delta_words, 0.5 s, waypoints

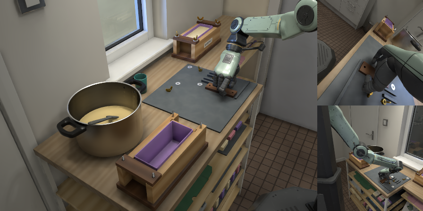R 254 686 997, 0 100 0, -58 0 -81, 29, tips 22 23 128, 22 90 130, 8 52 89, -14 48 80. Base. Camera 703, -3 60 80, 100 4 0

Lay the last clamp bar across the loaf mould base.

R down 11 tipaway 0 close 2t500502500i500497500m500500500r500500499 B500500500
